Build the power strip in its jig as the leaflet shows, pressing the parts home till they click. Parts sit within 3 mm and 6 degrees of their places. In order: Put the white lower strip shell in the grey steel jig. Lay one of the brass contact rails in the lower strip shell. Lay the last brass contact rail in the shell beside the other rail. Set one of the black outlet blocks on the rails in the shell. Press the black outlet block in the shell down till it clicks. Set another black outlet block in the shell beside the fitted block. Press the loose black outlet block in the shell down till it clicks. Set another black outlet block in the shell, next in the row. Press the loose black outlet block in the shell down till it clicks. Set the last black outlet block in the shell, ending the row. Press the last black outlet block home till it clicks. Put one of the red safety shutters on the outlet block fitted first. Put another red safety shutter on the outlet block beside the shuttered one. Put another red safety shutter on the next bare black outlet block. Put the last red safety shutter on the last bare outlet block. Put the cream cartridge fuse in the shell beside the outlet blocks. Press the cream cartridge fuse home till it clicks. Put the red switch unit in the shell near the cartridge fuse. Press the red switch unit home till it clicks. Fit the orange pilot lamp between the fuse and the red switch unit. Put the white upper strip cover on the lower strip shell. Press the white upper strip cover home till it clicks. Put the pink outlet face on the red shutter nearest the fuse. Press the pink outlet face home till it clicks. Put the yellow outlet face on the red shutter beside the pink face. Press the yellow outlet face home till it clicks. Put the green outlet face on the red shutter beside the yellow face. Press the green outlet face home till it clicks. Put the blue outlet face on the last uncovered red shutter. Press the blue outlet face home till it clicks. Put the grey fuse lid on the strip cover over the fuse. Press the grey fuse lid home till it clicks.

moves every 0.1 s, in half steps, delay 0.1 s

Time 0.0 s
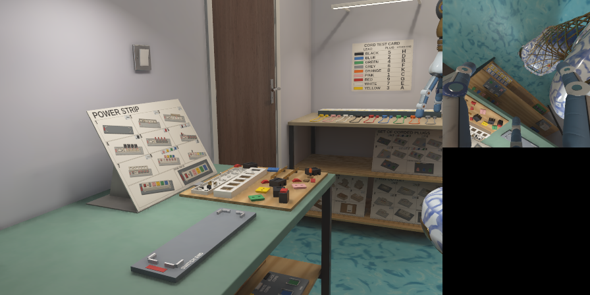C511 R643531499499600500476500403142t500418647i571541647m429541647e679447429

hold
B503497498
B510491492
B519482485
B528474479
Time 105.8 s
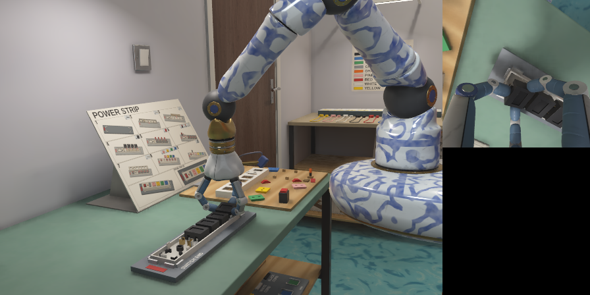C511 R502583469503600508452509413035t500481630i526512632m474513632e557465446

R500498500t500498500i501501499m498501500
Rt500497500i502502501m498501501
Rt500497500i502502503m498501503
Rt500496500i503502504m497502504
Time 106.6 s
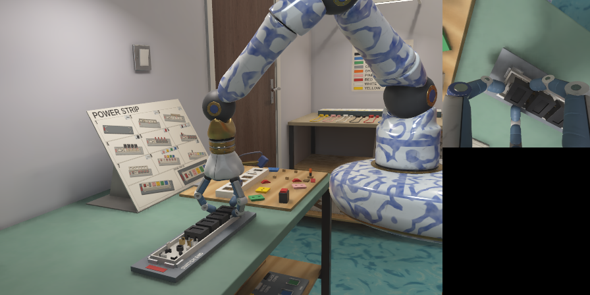C511 R502582469503600508452509413048t500471632i529516634m471516634e557465446

R500494500494498502500
R500488502490498503500
R502488502490500505500t500499500
R500490502490500505500t500501499i498499499m502499499
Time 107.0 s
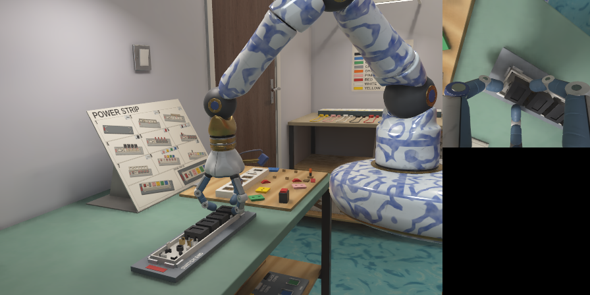C511 R502581469502600504453504412048t500469633i528516633m472516633e557463449

R500494498t500507499i493496499m507496499
R498498498496500500500t500511500i490494500m511494500
R498500496i490495500
R496500494i495498500m504498500
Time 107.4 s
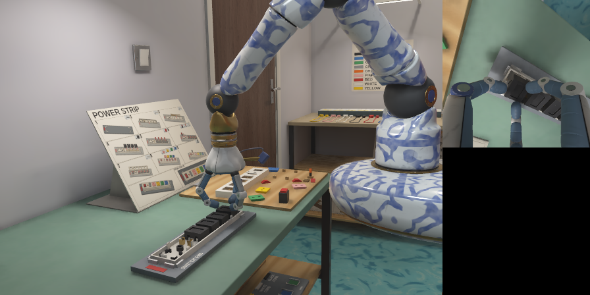C511 R502580469500600500453500412031t500477633i521512633m480511633e558461452

R496498494t500503500i497499500m502499500
R496500494t500498499i499499499m502499499
R498500496t500500499i495497498m505497498
R498500496i499499500m501500500
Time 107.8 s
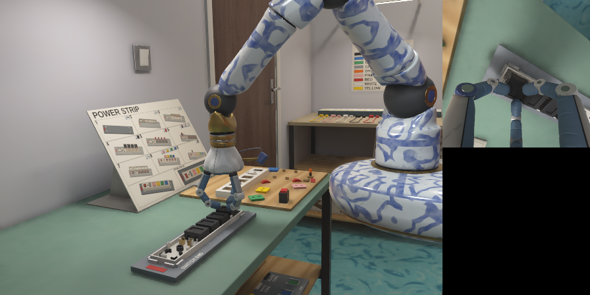C511 R501580468500600499453500412024t500479632i517510632m483509632e557461452

R498504498t500503499i497498498m502499498
R500512500t500502501i502501501m498501501e494510492
R500516502t500501501
R502518500
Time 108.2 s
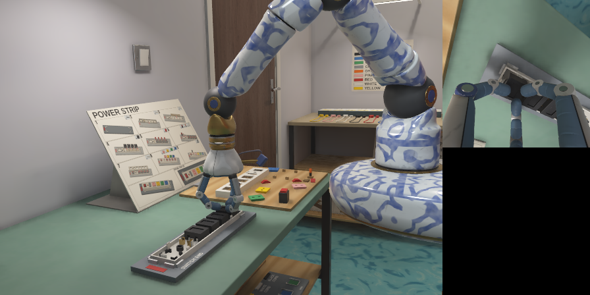C511 R501581467500600499453500412019t500481631i515509631m485509631e557462451

R500524500
R500528500i503501502
Rt500498502
R500524500t500500502i499499501m501499501
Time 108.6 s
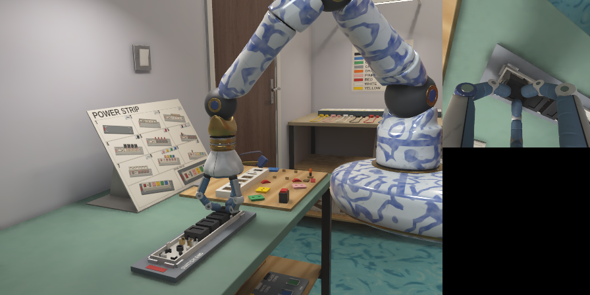C511 R501582468499600499453499412020t500482630i515509630m485509630e556463451

R500512500t500502501i496497500m504497500
R500500500t500504500i495497499m505496499
R500490500m504497499
R502482500t500502500i497498499
R502472500t500499501i501500501m499500501
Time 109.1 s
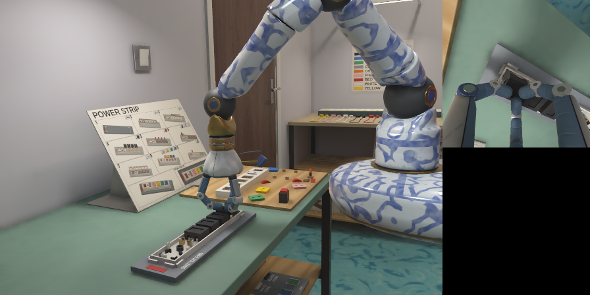C511 R500582467500600500453500412012t500484630i511507629m489507629e557462451

R500468500502500500500t500496502i505503503m495503503
R500472500t500494503i508504504m493504504
R500478500i507504503m494504503
hold
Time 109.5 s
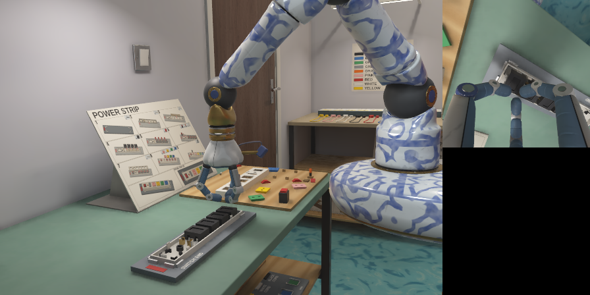C511 R501575467500600500453500412018t500482632i514508631m486508631e560459451

R500496500t500499500
hold
Rm499500500
R500500502i499500500
R501494516
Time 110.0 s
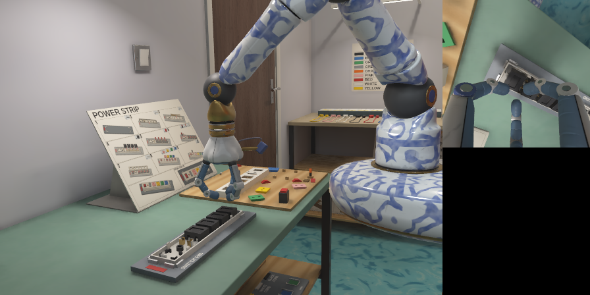C511 R501574468500600500453500412026t500479632i518510633m482510633e561459451

R504490534t500501500
R508490565500502500500e494492526
R509494591500504500500e490494535
R510498605500506500500e483498545
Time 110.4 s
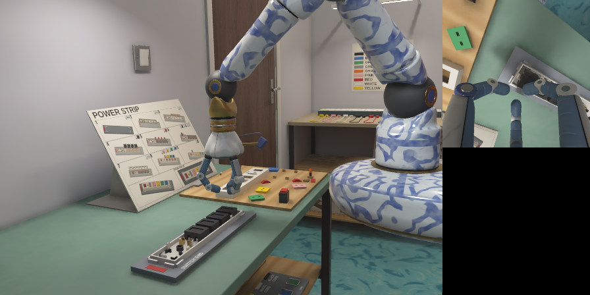C511 R502572478500600500452500412025t500480632i517510633m482510633e560457455

R511500609500508500500e481500549
R511500609500508500500e481502551
R511500609500510500500e479506551
R511498611500510500500
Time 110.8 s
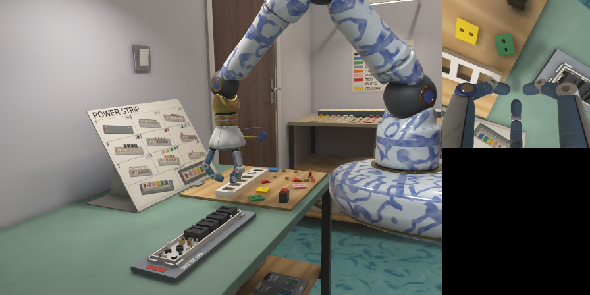C511 R504572500500600500447500415025t500480632i517510633m482510633e557457465

R511498611502510500500
R511500611502510500500
R511500611500510500500e479518555
R511500611500508500500
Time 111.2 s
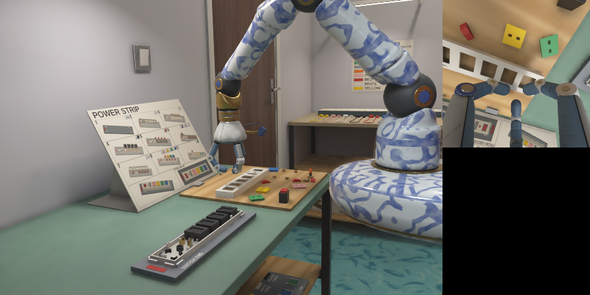C511 R506572524500600500441500419025t500480632i517510633m482510633e552459477

R511500609502508500500
R511500609502510500500
R511500609502510500500e484530563
R511500611502510500500e484534563
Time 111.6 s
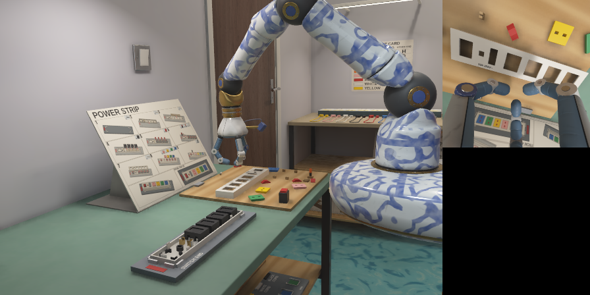C511 R508572547501600500436500423025t500480632i517510633m482510633e548464491

R511500611500510502500e488538567
R511500611500510502500
R511500611502510502500
R509500609502508500500
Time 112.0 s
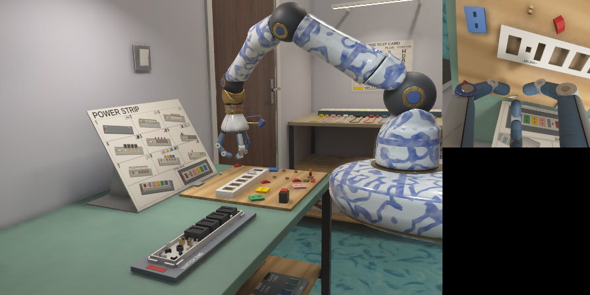C511 R511572571501600499430500428025t500480632i517510633m482510633e546473506

R509502609502508500500
R510508601502508502500
R509516589m501500500
R506528566
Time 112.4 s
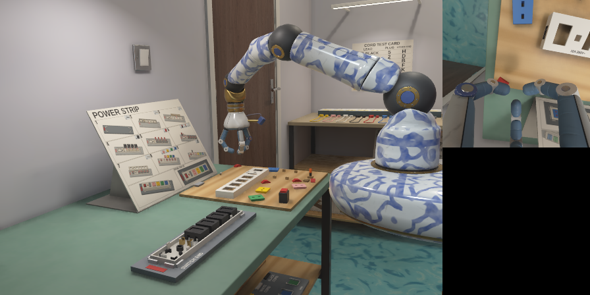C511 R513573593501600500426500432025t500480632i517510633m482510633e547484523

R504536540
R501536520e497534516
R500528508
R500516500
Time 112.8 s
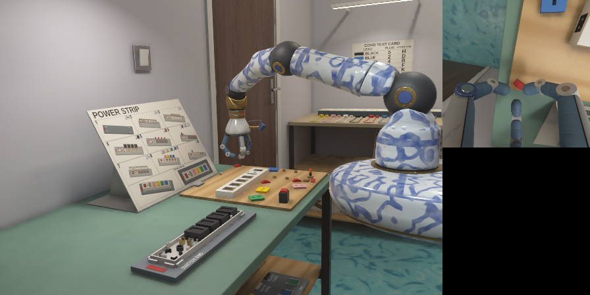C511 R514580601500600500426500432024t500480632i517510633m483510633e549494532

hold
hold
hold
R500504500500508500500
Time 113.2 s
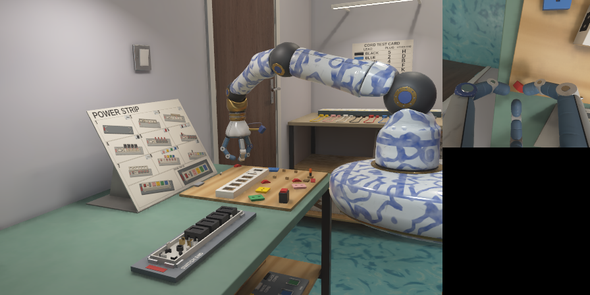C511 R514581601500600500426500432024t500480632i517510633m483510633e548495531

R500508498500514500500
R500512498500518500500
R500514498500516500500
R500516498500510500500
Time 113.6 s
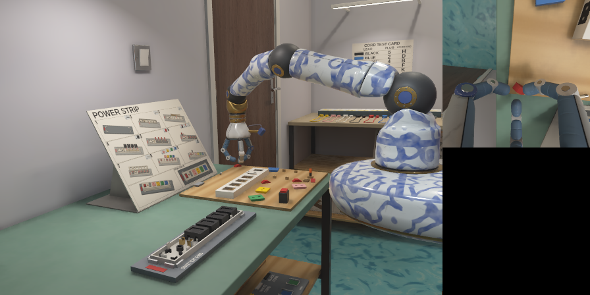C511 R514583601500600500420500440024t500480632i517510633m483510633e548496531

R500516500
R500510500
hold
hold
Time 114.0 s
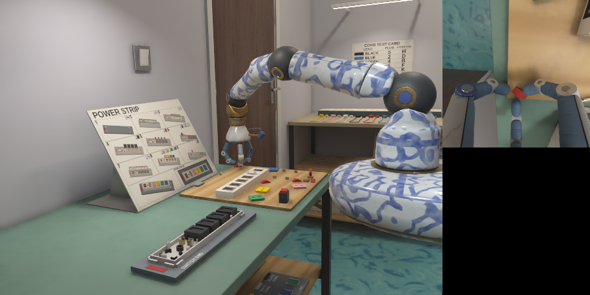C511 R514586601500600500418500443024t500480632i517510633m483510633e548497532

Rt500505500i496497500m504497500
hold
Rt500504500i496497500m504497500
Rt500504500i495497500m505497500
Rt500504500m505498500
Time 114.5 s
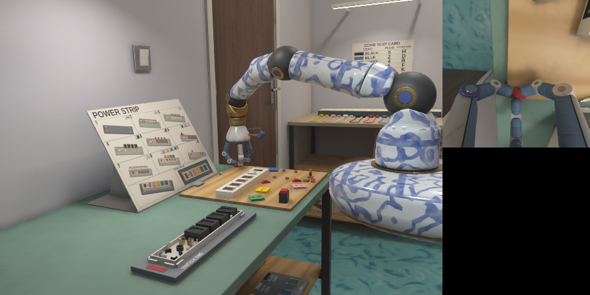C511 R514586601500600500418500442015t500485632i514508633m486507633e548497532

Rt500504500i500500499m500500499
R502502500t500504500
Rt500504500
Rt500504500
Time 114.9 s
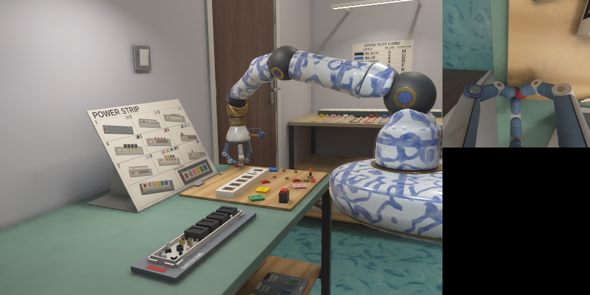C511 R514586601500600500418500442011t500490632i514507633m486507633e548497532

Rt500505500m501501500
Rt500500499i498500499m502500499
Rt500501498i495498497m504498497
Ri496498498m504498498
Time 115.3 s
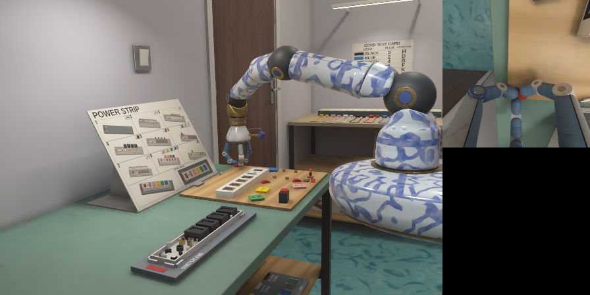C511 R514586601500600500418500442009t500494632i514507632m486507633e548497532

hold
R500492500
R500482500m504499498
R500468500
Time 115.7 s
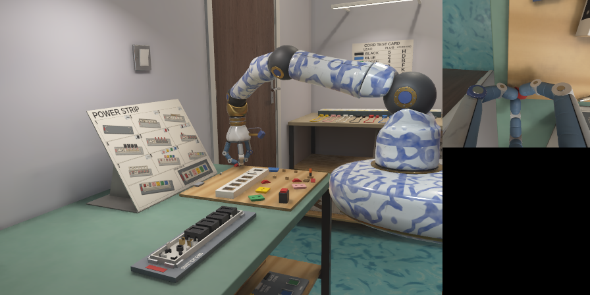C511 R514585601500600500418500442008t500494631i514506632m486506632e548497532

R500456500
R500452500
R500460498
R500472500
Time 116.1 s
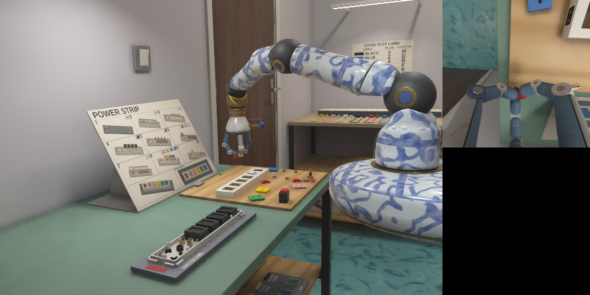C511 R514576601500600500418500442008t500494631i514506632m486506632e549492531

hold
hold
hold
hold
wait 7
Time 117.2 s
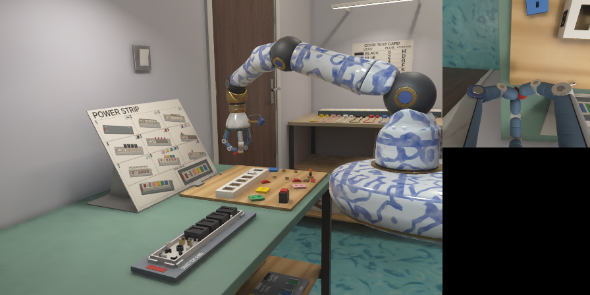C511 R514574601500600500418500442008t500494631i514506632m486506632e549491530

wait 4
R497492486
R494486468500502500500
R490486437500504500500e481460445
R487492413498506498500e476456426
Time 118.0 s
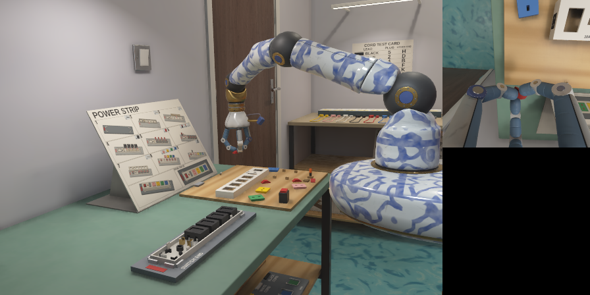C511 R513573596500600500418500443008t500494631i514506632m486506632e548488527

R484496397498512498500
R482498395498520498500
R482500393496524498500
R483500391496524496500
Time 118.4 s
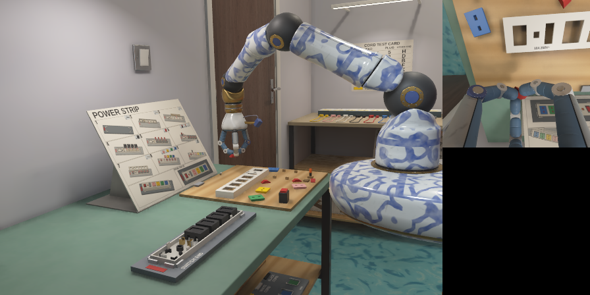C511 R510572575500600499412500453008t500494631i514506632m486506632e544478511

R483500391496526496500e493476421
R482498393496526498500e495480424
R481498391496526498500e499480426
R483500391496526498500e502482430
